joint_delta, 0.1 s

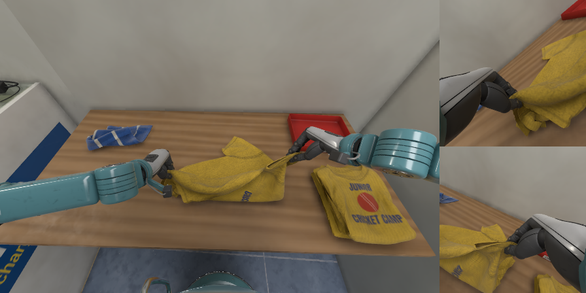R joints 76 75 -87 135 41 -45 85, 432 -202 188, 7 43 -90, 100 0 8, 0, tips 15 39 125, 22 50 125, 4 46 125. L joints 54 53 -79 131 13 -73 82, 434 160 96, 14 -9 -99, -99 5 -14, 0, tips 16 -38 125, 22 -51 126, 5 -46 124. Torso joints 329. Base. Head 0 50. Camera 138 0 580, 64 0 -77, 0 -100 0

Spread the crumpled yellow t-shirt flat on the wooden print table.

R474478482463426534528500t506537480i496474486m502489493 L489480494437469548500500t504462479i495526486m500510494 T499
